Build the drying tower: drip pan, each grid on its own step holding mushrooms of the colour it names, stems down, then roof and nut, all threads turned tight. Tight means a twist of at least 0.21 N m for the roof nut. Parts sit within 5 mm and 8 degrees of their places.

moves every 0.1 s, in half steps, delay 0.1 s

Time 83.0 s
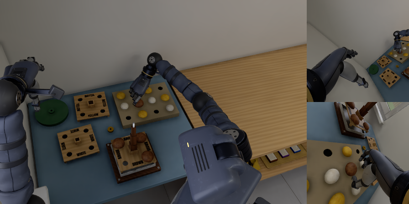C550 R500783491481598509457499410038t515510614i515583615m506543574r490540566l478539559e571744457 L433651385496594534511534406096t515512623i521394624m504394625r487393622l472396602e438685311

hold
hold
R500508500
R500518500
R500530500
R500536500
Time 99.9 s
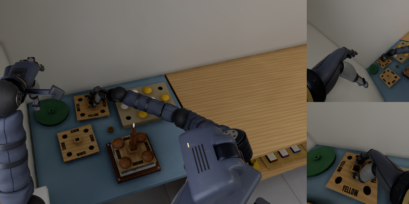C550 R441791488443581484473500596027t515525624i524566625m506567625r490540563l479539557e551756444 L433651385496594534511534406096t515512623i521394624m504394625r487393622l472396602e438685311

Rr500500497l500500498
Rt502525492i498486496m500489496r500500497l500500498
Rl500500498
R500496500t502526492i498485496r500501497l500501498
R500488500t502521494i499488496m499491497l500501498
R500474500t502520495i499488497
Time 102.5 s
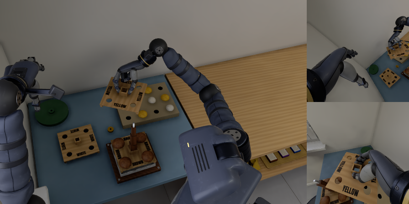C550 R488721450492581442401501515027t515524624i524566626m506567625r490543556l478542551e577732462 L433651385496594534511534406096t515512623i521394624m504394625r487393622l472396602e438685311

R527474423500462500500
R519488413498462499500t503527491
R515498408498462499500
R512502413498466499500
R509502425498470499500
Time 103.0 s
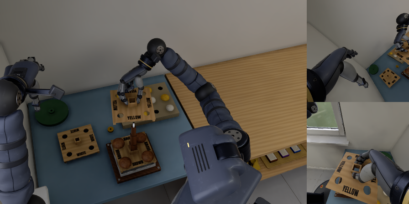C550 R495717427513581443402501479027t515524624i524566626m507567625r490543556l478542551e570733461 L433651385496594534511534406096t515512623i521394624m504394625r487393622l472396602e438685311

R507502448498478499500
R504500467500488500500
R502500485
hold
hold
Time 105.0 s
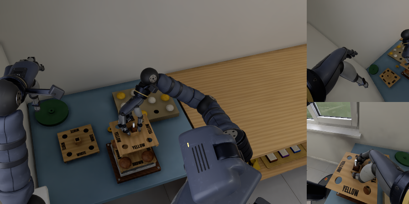C550 R497744417520581445406501467027t515524624i524566626m507567625r490543556l478542551e576747456 L433651385496594534511534406096t515512623i521394624m504394625r487393622l472396602e438685311

hold
hold
R500502500
R500506500
R500508500
R500508500
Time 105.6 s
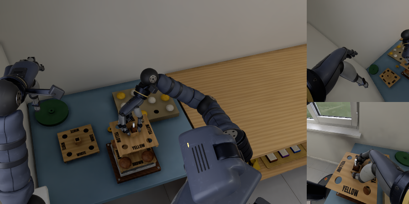C550 R497744417520581445406501467027t515524625i524566626m507566625r490543556l478542551e577748456 L433651385496594534511534406096t515512623i521394624m504394625r487393622l472396602e438685311

R500508500
R500506500
hold
hold
hold
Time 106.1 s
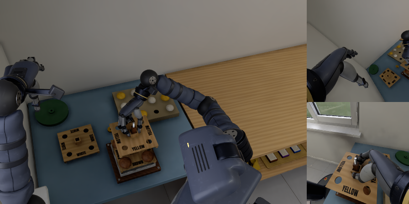C550 R497746417520581445406501467027t515524625i524566626m507566625r490543556l478542551e577748456 L433651385496594534511534406096t515512623i521394624m504394625r487393622l472396602e438685311

R500510500
R500520500
R502530501
R502536501
R500542500
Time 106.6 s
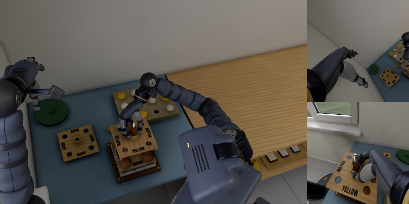C550 R497752417520581445406501467027t515524625i524566626m507566625r490543556l478542551e579751454 L433651385496594534511534406096t515512623i521394624m504394625r487393622l472396602e438685311

R500540500
R500534500i498486496m499489496
R500528500
R500520500
R500510500
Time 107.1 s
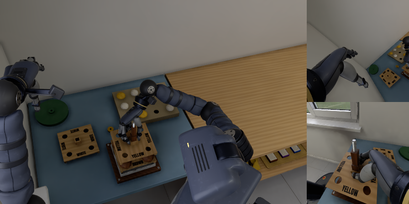C550 R497761417520581445406501467027t516524625i524566626m507567625r490543556l478542551e582754453 L433651385496594534511534406096t515512623i521394624m504394625r487393622l472396602e438685311

R500504500
hold
Rt503526492i498486496m499490496
hold
Rt502520495i498490497m499492498
R500502500t501507499i499496499m500497499
R500498500t500499500i500501500m500501500
Rt500498500i500502500m500502500
Rt500497500i500503500m500503500
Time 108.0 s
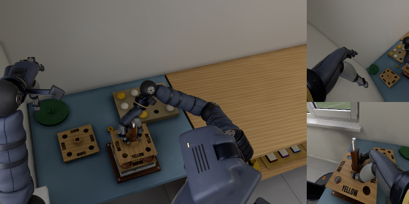C550 R497761417520581445406501467032t516522625i524568626m507568625r490543556l478542551e582754453 L433651385496594534511534406096t515512623i521394624m504394625r487393622l472396602e438685311

R501494503t500497500i500504500m500504500
R499488506t500493499i500509499m500509500r500500503l501498502
R495482511t500495499r500499504l501498505
R492476516t500498500i500505500m499504500r500498507l500499504
R491468522r500499504l500499502
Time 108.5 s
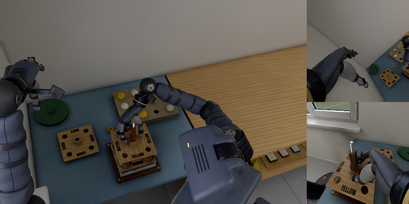C550 R496757419520581445406501467047t516515624i524577625m507577625r490541561l479540555e580753454 L433651385496594534511534406096t515512623i521394624m504394625r487393622l472396602e438685311

R491464525r500501503l500500502
R491466525r500500502
R492472521r500500502l500500502
R494480513l500500502
R497488508r500499501
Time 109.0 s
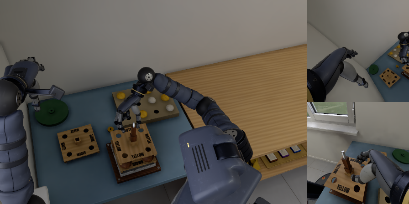C550 R494749425520581445406501467047t516516625i524578626m506577625r490541565l478539558e576748455 L433651385496594534511534406096t515512623i521394624m504394625r487393622l472396602e438685311

R500494504r500499501l501500501
Rr500499501l501500501
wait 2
Rt499499500i499501500
Rt499494501i498508501m499491497
Rt499484501i495518501m499475480
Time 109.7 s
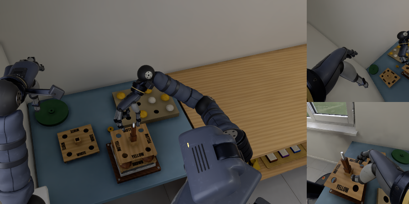C550 R494749426520581445406501467048t515514625i523580626m506575624r490540566l479539559e575748456 L433651385496594534511534406096t515512623i521394624m504394625r487393622l472396602e438685311

Rt500477499i494520499m500469460
Rt501479497i494518497m501480461
Rm501492476
Rm501499489
Rm500499494
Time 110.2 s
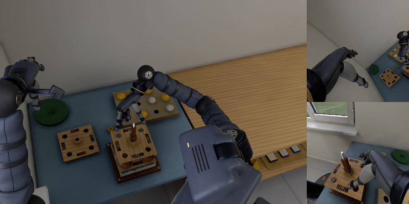C550 R494749426520581445406501467071t515488623i516605624m506543578r490540566l479539559e575748456 L433651385496594534511534406096t515512623i521394624m504394625r487393622l472396602e438685311

Rm500500496
hold
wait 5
R497504508502502501500t499511501i499496501
R496508518506504501500t499516501i499489502
R493516538510510499500t500516497i500488501
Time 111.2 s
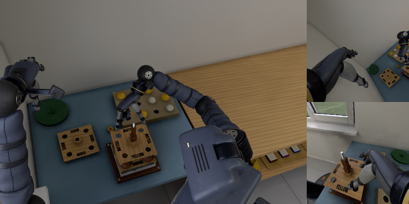C550 R493749427519582446405501468064t515494624i515602625m506543574r490540566l479539559e576748456 L433651385496594534511534406096t515512623i521394624m504394625r487393622l472396602e438685311

R488526556514516500500t500512491i500487496
R485532573519522500500t500505494i500490491
R484536582521524501500t500502495
R483536584522526499500t500502498i500499498
R483538584522526499500t500506497i500497502m500500499r500500499
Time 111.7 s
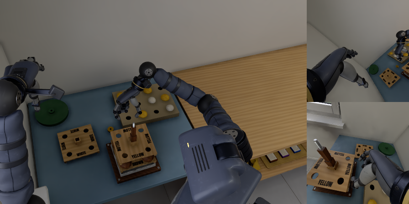C550 R489758446511589456401505485040t515509616i515584617m506543574r490540566l479539559e578746457 L433651385496594534511534406096t515512623i521394624m504394625r487393622l472396602e438685311

R482538585522526499500t498501498i500499497m500501500r500500501
R482538585522524499500t500499499i500499496m500500501
R483536584523524500500m500500501e500490504
R482536583523526500500
R482538583522526499500
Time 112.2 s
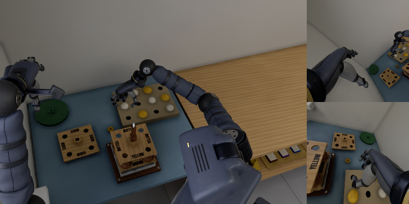C550 R484768470503596473401507511038t515511614i515583615m506544575r490540567l479540559e578744458 L433651385496594534511534406096t515512623i521394624m504394625r487393622l472396602e438685311

R482540583522526499500r500500499
R480538584523526500500
R480536582523524500500
R482534574521522501500
R484530563517520499500
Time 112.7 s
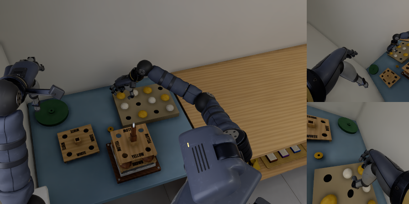C550 R479779493500600492406503534038t515511614i515583615m506544575r490540566l479540559e572744457 L433651385496594534511534406096t515512623i521394624m504394625r487393622l472396602e438685311

R487520544512514500500
R491510525509508501500
R496504510
R501502503
hold
